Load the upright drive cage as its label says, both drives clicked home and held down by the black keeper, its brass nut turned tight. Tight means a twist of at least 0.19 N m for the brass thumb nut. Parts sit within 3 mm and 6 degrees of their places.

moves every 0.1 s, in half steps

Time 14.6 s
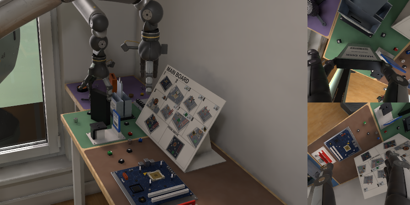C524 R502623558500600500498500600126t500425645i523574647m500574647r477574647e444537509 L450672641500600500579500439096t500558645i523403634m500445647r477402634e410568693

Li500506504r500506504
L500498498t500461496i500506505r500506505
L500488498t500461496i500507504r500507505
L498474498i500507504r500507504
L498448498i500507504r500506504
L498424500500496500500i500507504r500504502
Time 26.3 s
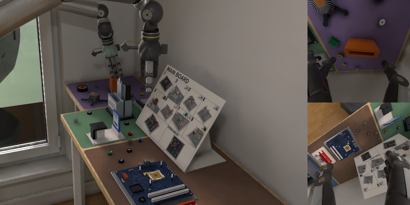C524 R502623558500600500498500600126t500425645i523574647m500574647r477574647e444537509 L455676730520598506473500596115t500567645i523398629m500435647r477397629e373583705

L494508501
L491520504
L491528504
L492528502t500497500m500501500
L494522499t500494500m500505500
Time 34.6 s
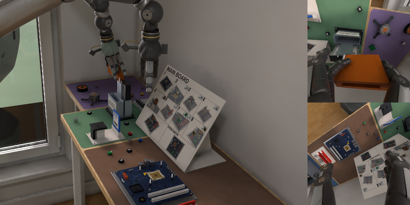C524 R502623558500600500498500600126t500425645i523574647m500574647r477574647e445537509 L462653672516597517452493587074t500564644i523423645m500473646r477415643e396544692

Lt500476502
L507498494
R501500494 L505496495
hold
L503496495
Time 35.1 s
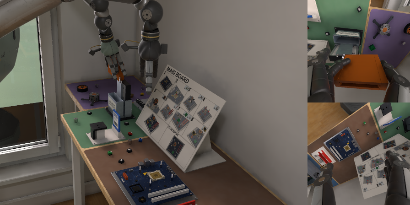C524 R502623558500600500498500600126t500425645i523574647m500574647r477574647e445537509 L461653672517597516452493588073t500562644i523423645m500472646r477415643e395545693

L504496497
L502496498
L502496498
L502496498
L502496498
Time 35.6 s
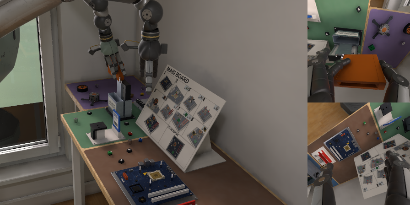C524 R502623558500600500498500600126t500425645i523574647m500574647r477574647e445537509 L461653673517597516452494588069t500559645i523423645m500472646r477415642e394545693

L502496498
L502496498
L500496500
L498494502
L498494502
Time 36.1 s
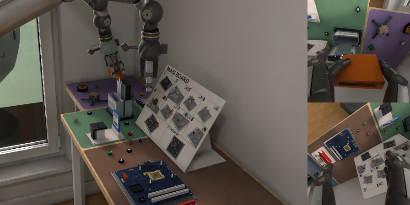C524 R502623558500600500498500600126t500425645i523574647m500574647r477574647e445537509 L460653674517597516452494588067t500556646i523423645m500472646r477413641e392546694

L498494502t500481500m500508498
L498492502t500470497m500515495
hold
hold
Lm500507498
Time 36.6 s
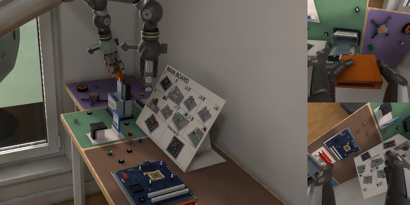C524 R502623558500600500498500600126t500425645i523574647m500574647r477574647e445537509 L460653674517597516453494588054t500552645i523423645m500480643r477409638e391546695

hold
Lt500475498m500504499
L502494500499500496500t500478498m500501500
Lt500479498m500499500
L500494500t500480499m500498501
L500494500t500481499m500498501
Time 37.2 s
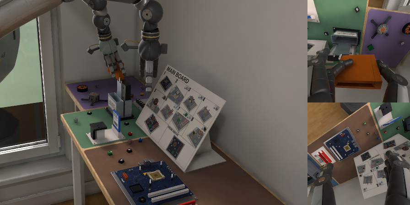C524 R502623558500600500498500600126t500425645i523574647m500574647r477574647e445537509 L460653675517597516452494588055t500551645i523423645m500479644r477408638e391546695

L498494502t500482499m500497501
L496494503
L496494503
L495496503t500480499m500502500
L495496503
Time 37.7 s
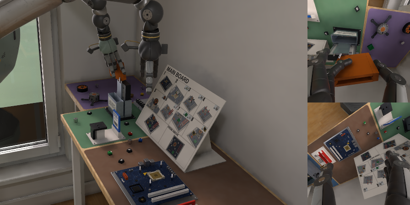C524 R502623558500600500498500600126t500425645i523574647m500574647r477574647e445537509 L460652675518597515453495588050t500544645i523423645m500477644r477408638e389547696

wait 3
Lm500501500
hold
L496498499
hold
hold
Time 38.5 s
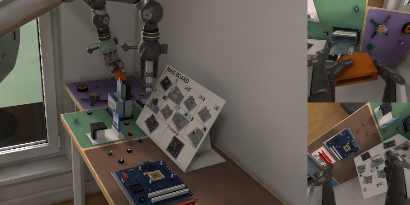C524 R502623558500600500498500600126t500425645i523574647m500574647r477574647e445537509 L459652676518597515452495588048t500543645i523423645m500478645r477407637e388547696

L498496498
L498488498t500487499
L498480498
L498468498
L495458497
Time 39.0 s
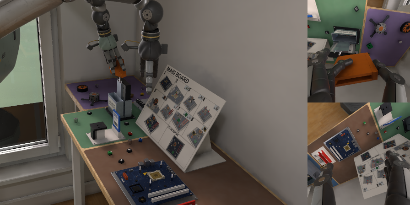C524 R502623558500600500498500600126t500425645i523574647m500574647r477574647e445537509 L459647676518597515452495588048t500543645i523423645m500478645r477407637e387546696

L489464486501502504500t500487498
L482474471499504506500
L472490455500506510500
L468504443499510513500
L465522442499510513500
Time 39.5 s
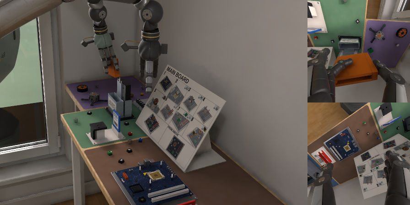C524 R502623558500600500498500600126t500425645i523574647m500574647r477574647e445537509 L453645665511598514458492591048t500543645i523423645m500478645r477407637e389540693

L466536446499510513500
L469550451498508511500
L475558458498506509500
L479564468497506507500
L485566477499504504500
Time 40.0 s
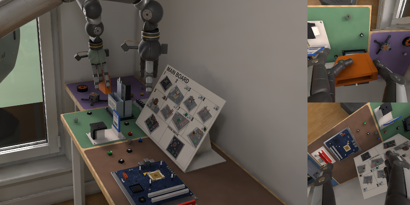C524 R502623558500600500498500600126t500425645i523574647m500574647r477574647e445537509 L446661654503599512465489593048t500543645i523423645m500478645r477407637e403542688

L488570482498502502500
L493570487498502502500
L494574493
L497572496
L498564498
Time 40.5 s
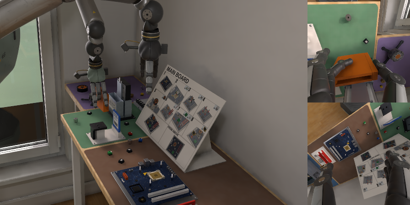C524 R502623558500600500498500600126t500425645i523574647m500574647r477574647e445537509 L445681652501599512466489594048t500543645i523423645m500478645r477407637e416552685

L498556498
L498540498
L497522496
L500508498
hold
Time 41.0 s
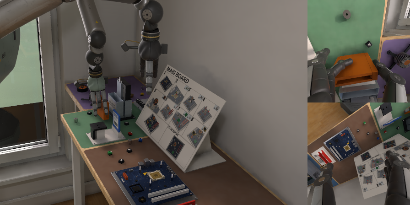C524 R502623558500600500498500600126t500425645i523574647m500574647r477574647e445537509 L445690653502599512466489594048t500543645i523423645m500478645r477407637e421558683

hold
hold
L497502496
L497506496
L498508498
L498508498t500488499i500499500m500501500r500501501
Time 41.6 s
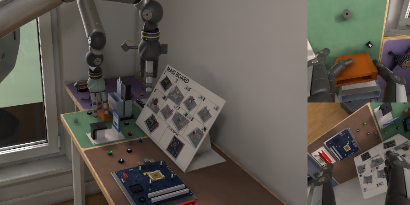C524 R502623558500600500498500600126t500425645i523574647m500574647r477574647e445537509 L445691652502599512466489594048t500543645i523423645m500478645r477407637e421559683

L498506498t500496501i500493497m500490503r500499500
Lt500512502i500484491m500471504r500491493
L500500498t500523500i500481488m500459502r500496496
L499498496t500525498i500486491m500465499r500496497
Lt500519498i500488491r500496496
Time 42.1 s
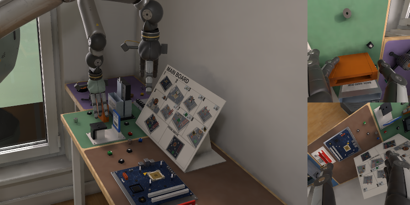C524 R502623558500600500498500600126t500425645i523574647m500574647r477574647e445537509 L445692652502599512466490594104t500562646i523404635m500440648r477404635e422560683

L499498496t500510498i500492494m500491498r500497498
L499498496r500496497
L499498496t500501500r500496496
L497498496r500496496
L499498496r500496496
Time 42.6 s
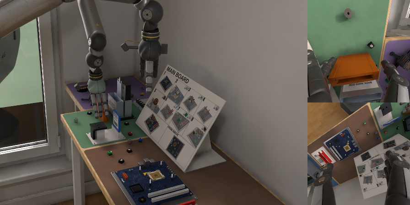C524 R502623558500600500498500600126t500425645i523574647m500574647r477574647e445537509 L446692651502599512466490594116t500567645i523397629m500434647r477402633e423560682

L499498494r500498498
hold
L499498496
L499498496
Lr500495495
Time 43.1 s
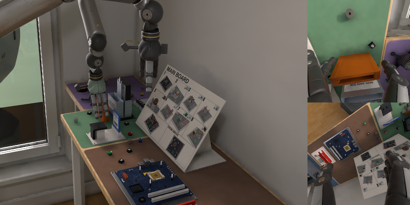C524 R502623558500600500498500600126t500425645i523574647m500574647r477574647e445537509 L446692651502599512467489594116t500568645i523397629m500434647r477403634e423560682

L499498496
L499498496
L499498496
L499498494
hold
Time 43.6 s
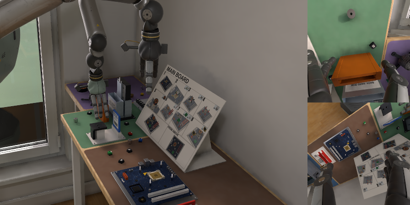C524 R502623558500600500498500600126t500425645i523574647m500574647r477574647e445537509 L446692650502599512466489594116t500568645i523397629m500434647r477402633e424560681

L499498496
L499496496
L499494496
L500488498
L498482498
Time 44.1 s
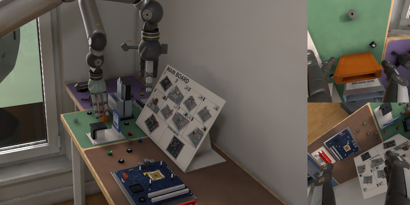C524 R502623558500600500498500600126t500425645i523574647m500574647r477574647e445537509 L447691650502599512466490594116t500568645i523397629m500434647r477402633e424559681

L496478499
L498474498
L498474498
L498480498
L498486498
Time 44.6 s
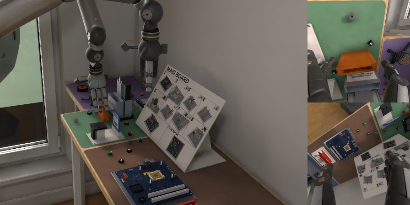C524 R502623558500600500498500600126t500425645i523574647m500574647r477574647e445537509 L446685650502599512466490594116t500568645i523397629m500434647r477402633e421555682

hold
hold
hold
L510498500499488486500
L521496502496476472500
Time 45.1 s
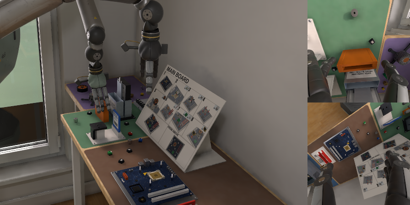C524 R502623558500600500498500600126t500425645i523574647m500574647r477574647e445537509 L448685650508599511460493591116t500568645i523397629m500434647r477402633e420555683

L519496502497476474500
L511496502498484482500t500498500m500502500
L506496499498492490500t500495500m500505500
L502498498499498496500m500505500
Lt500496500m500505500
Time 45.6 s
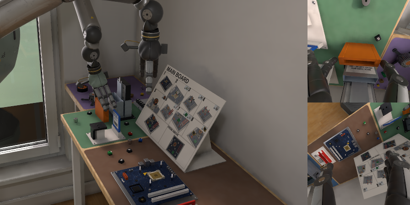C524 R502623558500600500498500600126t500425645i523574647m500574647r477574647e445537509 L451685651518598511451499587107t500564645i523397629m500439647r477402633e415557688

Lm500505500
Lt500498500m500505500
Lt500498500m500505500
Lt500497500m500505500
Lt500496500m500505500
Lt500498501m500506501
Lt500491501i500503502m500516501r500498498
Lt500484502i500506505m500526500r500501501
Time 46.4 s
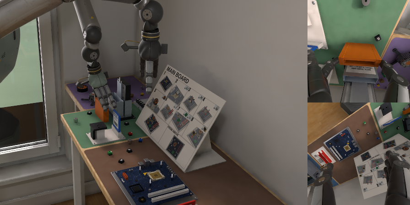C524 R502623558500600500498500600126t500425645i523574647m500574647r477574647e445537509 L451684651518598511451499587098t500561645i523398630m500446647r477402634e415557687

Lt500482501i500506505m500527499r500504503
Lt500480501i500506505m500528498r500505504
Li500506505r500505504
Li500507505r500505504
Li500507505
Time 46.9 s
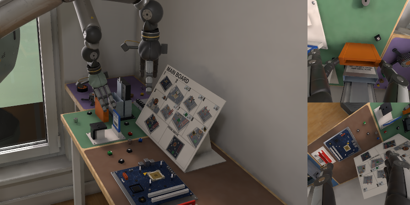C524 R502623558500600500498500600126t500425645i523574647m500574647r477574647e445537509 L451684651518598511451499587096t500560645i523407637m500446647r477409638e415557687

hold
Li500505503
hold
hold
L498486498i500503501
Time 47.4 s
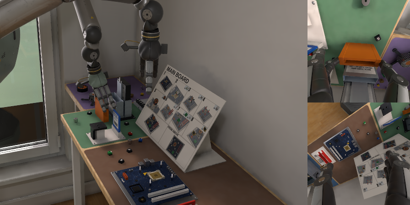C524 R502623558500600500498500600126t500425645i523574647m500574647r477574647e445537509 L451684651518598511451499587096t500560645i523414642m500446647r477413641e415557687

L498472498
L500448500i500503502
L504428501i500504502
L512416508500502500500
L522414518500504500500i500502501m500529498e453468512
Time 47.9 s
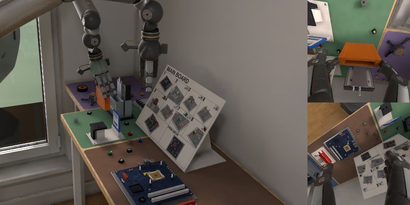C524 R502623558500600500498500600126t500425645i523574647m500574647r477574647e445537509 L453667652519598510452500588096t500559645i523420644m500446647r477413641e407549690

L536420527500504500500i500502500e461476508
L546438533500504502500
L548464533500506502500
L541490528i500501501
L522510516500502500500
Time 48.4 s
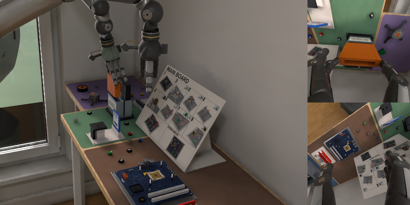C524 R502623558500600500498500600126t500425645i523574647m500574647r477574647e445537509 L465657661518598509455500589096t500560645i523421645m500446647r477413641e400545691

L507516505
L500510500
L498502498502500498500
hold
hold
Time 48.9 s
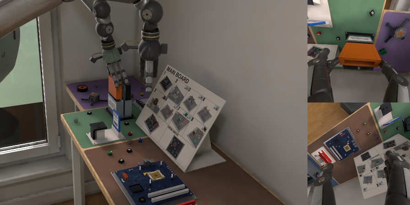C524 R502623558500600500498500600126t500425645i523574647m500574647r477574647e445537509 L465660661519598509456500590096t500560645i523422645m500446647r477413641e402547691

hold
L500500498
L502504500
L502506500
L500506498
L498508498
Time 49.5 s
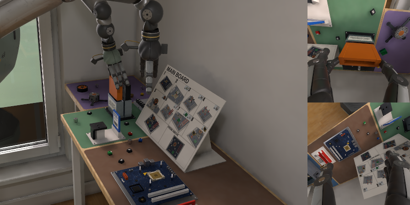C524 R502623558500600500498500600126t500425645i523574647m500574647r477574647e445537509 L466661661519598509456500590096t500560645i523422645m500446647r477413641e403547691

L498508498
L497508496
L497506496
hold
hold
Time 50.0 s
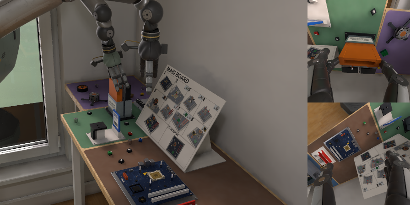C524 R502623558500600500498500600126t500425645i523574647m500574647r477574647e445537509 L466664661519598510456500590096t500560645i523422645m500446647r477413641e404548690

hold
L498508498
L498518498
L498530498
L500538498
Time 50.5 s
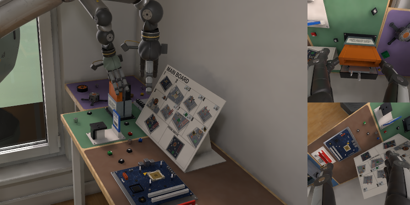C524 R502623558500600500498500600126t500425645i523574647m500574647r477574647e445537509 L466669661518598510456500590096t500560645i523422645m500446647r477413641e406550690

L498542498
L497542496
L497536496
L498528498t500486501m500522499r500499499
L498518498t500495501m500507501
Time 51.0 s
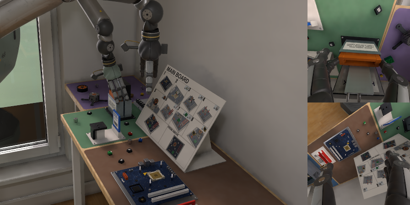C524 R502623558500600500498500600126t500425645i523574647m500574647r477574647e445537509 L466680661518598510456500590096t500560645i523422645m500446647r477414642e411555689

L498510498t500501500m500499500r500499500
Lr500498499
Lt500501500
Lt500501500m500499500
Lt500503500m500498500
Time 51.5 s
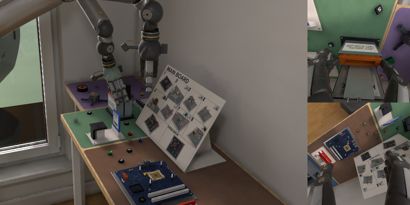C524 R502623558500600500498500600126t500425645i523574647m500574647r477574647e445537509 L466681661519598510456500590101t500562645i523422645m500444647r477412641e412556689

Lt500507500i500492496m500492500r500495497
Li500486492m500491500r500493495
Lt500504500i500483489m500493500r500489491
L498492498t500501500i500484489m500497500r500491493
L498482498t500498500i500488491
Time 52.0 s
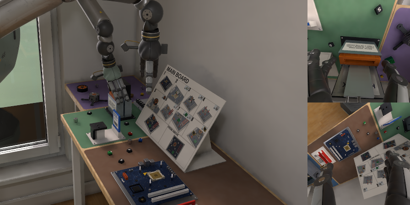C524 R502623558500600500498500600126t500425645i523574647m500574647r477574647e445537509 L466680661519598510456500590115t500568645i523404635m500435647r477406636e412556689

L497462495498500500500i500492494
L494442491i500495496
L484424483499500504500r500496497
L476406472498500509500r500493494
L470398463496500511500t500497500m500504500
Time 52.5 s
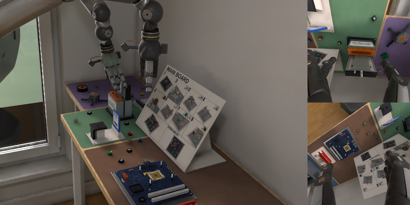C524 R502623558500600500498500600126t500425645i523574647m500574647r477574647e445537509 L462661657515599507456501590114t500566645i523397629m500435647r477401632e404547690

L465396458495500513500t500493500m500507500
L462400457495500515500t500490500m500510500
L462404457495498515500t500490500m500511500
L465416458495498513500t500492500m500510500
L470432465496500511500t500494500m500505500e489474486
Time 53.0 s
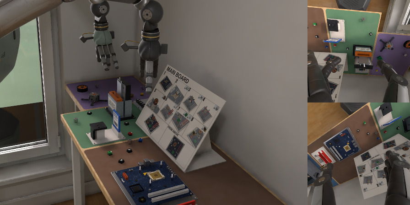C524 R502623558500600500498500600126t500425645i523574647m500574647r477574647e445537509 L453636645504600501455501589089t500555645i523397629m500449647r477398630e396535687

L479452476498500509500m500501500
L486468482497500507500t500500501i500501501m500508500r500501500
L492484489t500503500i500500499m500502500r500500499
Lt500500499m500501500
Lt500497499m500497500r500496496
